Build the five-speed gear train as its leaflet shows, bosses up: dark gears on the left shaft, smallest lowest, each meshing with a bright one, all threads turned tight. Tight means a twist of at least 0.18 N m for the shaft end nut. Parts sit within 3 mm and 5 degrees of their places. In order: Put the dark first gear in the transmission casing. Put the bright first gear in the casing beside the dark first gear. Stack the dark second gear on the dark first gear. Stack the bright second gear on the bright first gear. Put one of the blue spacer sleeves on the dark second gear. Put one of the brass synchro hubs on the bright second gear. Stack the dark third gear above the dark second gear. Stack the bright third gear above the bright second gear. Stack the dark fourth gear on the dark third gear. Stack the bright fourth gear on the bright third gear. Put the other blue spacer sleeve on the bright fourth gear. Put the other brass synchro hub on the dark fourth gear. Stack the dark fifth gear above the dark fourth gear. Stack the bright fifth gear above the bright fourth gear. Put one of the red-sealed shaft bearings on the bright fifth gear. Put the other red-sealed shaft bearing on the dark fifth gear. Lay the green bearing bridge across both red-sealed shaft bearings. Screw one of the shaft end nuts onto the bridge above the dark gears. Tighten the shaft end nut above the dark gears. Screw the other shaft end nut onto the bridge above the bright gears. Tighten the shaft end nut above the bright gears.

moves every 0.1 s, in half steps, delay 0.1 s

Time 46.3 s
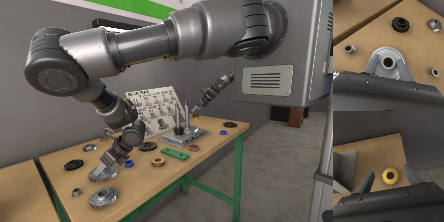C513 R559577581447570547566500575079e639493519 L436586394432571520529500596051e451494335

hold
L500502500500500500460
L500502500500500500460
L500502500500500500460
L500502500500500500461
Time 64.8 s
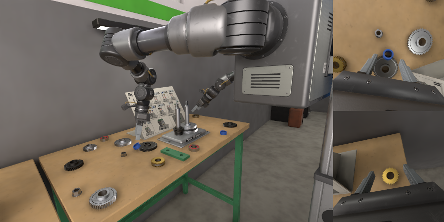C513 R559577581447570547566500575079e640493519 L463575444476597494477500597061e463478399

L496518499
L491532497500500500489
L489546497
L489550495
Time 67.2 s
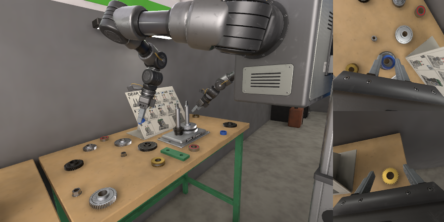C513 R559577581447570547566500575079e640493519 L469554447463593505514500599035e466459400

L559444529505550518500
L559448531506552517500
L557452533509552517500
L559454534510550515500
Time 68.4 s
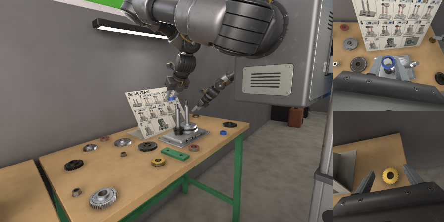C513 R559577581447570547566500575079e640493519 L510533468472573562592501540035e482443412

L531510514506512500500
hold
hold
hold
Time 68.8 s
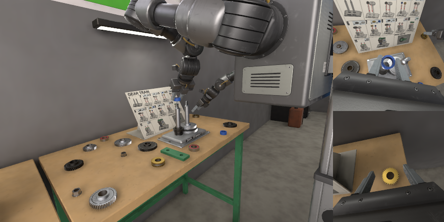C513 R559578581447571547566500575079e640493519 L515534470477571567594500533035e484446416

hold
R500512500 L501518499
R500526500500500500489 L501538499
R499542499 L500556500500502500500
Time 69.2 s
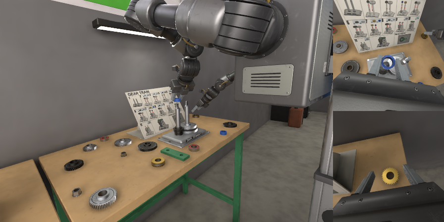C513 R559579581447571547566500575079e639494519 L515536470477571567594500533035e484447416

R497546500 L500564500
R499544499 L499578499500500500500
R499530499 L500586497e493582516
R500516500 L501592499e492586509
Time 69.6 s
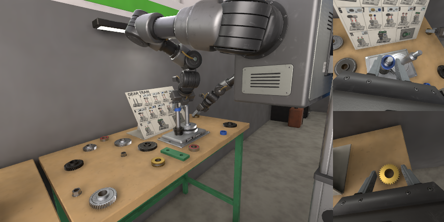C513 R559587581447571547566500575068e636500517 L515550470477571567594500533035e482459419

L500588500
L500576500
L501558499
L501538499
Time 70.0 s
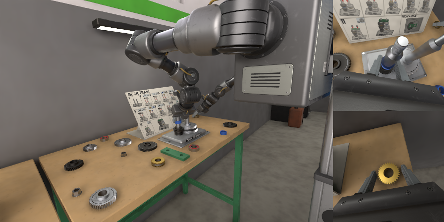C513 R559589581447571547566500575068e636502517 L515567470477571567594500533035e480476420

L500522500
L501510499
hold
hold
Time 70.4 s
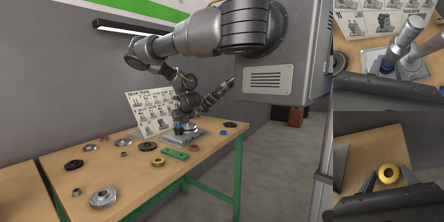C513 R559589581447571547566500575068e636502517 L515571470477571567594500533035e479482419

hold
R500500500500500500460 L500500500500500500516
R500500500500500500460
R500500500500500500460
R500500500500500500460
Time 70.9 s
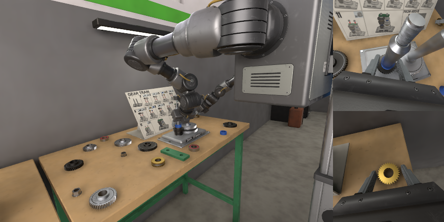C513 R559589581447571547566500575061e635502517 L515571470477570567594500533051e479482419

R501500499500500500490
R501500499500500500490
R500488500500500500490 L501494490
R500470500 L507484473
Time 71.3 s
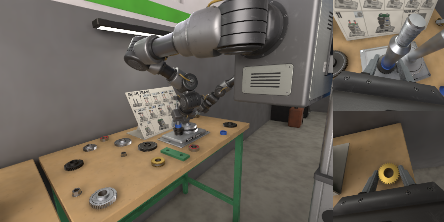C513 R559589581447571547566500575055e636502517 L515571470477570567594500533051e479482419

R500440500 L501474453
R501414499 L485470435e499470496
R498402493 L458478429500500500511
R495412479 L432492435
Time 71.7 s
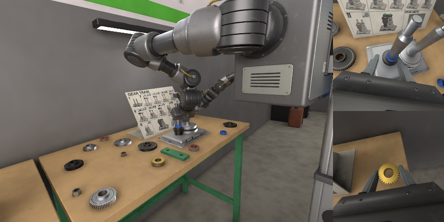C513 R559577582447570547567500575055e639495519 L514566461477570567595500532051e479478419

R489424465 L408504442499498499500
R480428437 L389510448499496499500
R473428410500498500500e520440502 L375512451500492500500e409558271
R472434390500496500500e510444501 L369510454501480501500e446534323
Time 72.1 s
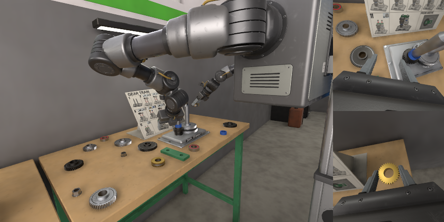C513 R557562573447571547567500575055e645483520 L495567450476572566594500535062e457485389

R472440385e500450500 L368508456501468501500e471508380
R470448385500496500500e490458499 L368510459501458501500e484498424
R465452386500494500500e476462496 L369512457501454501500e492488451
R461454385500494500500e463462495 L369512454500448500500
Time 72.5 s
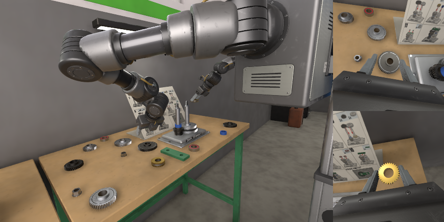C513 R551550551446570546565499576055e646473520 L470569441461571559584500555062e450488362

R458454382499494501500e449460492 L369510452500446500500
R458456379497494500500 L369508449500444500500
R460458381499494499500 L369508449500444500500
R458462379 L370506447500444500500
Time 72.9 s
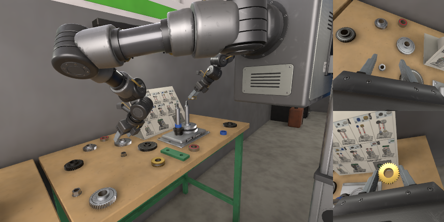C513 R544542528444571543561500579055e637465519 L444571432443571542559499581062e449486358

R457466378500496500500 L369506446499444501500e502500510
R455470376500496500500 L372508443499448501500e502498510
R458476376500496500500 L375506446499452501500
R461484382e379456433 L383508446500458500500
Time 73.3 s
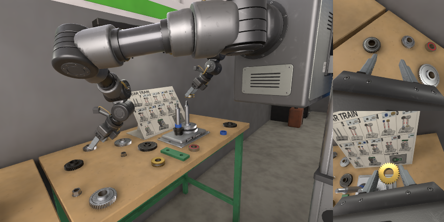C513 R536535504443571542559500581055e619457513 L419573421432571519527500596062e449486358

R467492393e387464427 L397508451500468500500
R474500417e413476438 L421510460499480501500
R483504442 L447510474
R492502473 L474504489
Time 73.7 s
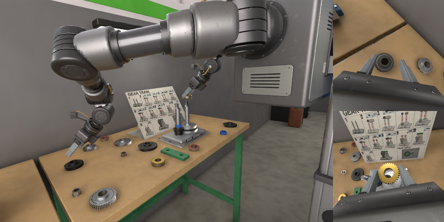C513 R529534485443570542559500581055e598450500 L400575412430571505508500600062e449487357

R500500492 L493500499501500501500
hold
hold
hold
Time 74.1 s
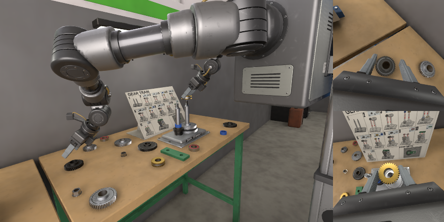C513 R529534483443571542559500581055e594450497 L398575411429571505508500600062e449488356

R499518499 L500512500
R500538500 L501526501500500500489
R501556501 L501540501
R501564501 L501546501
